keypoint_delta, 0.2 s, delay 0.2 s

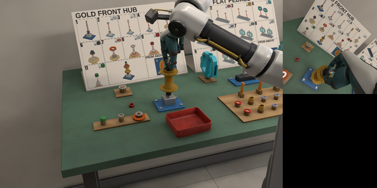R 73 312 731, -1 100 0, -30 0 95, 10, tips 15 29 124, 16 64 125, 6 44 74, -10 40 66, -21 39 60. Base. Camera 458, -2 50 87, 100 4 0

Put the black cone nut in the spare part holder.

R500500500504500507496500493t500503500i500495500m500500501r500500500l501500500 B500500500
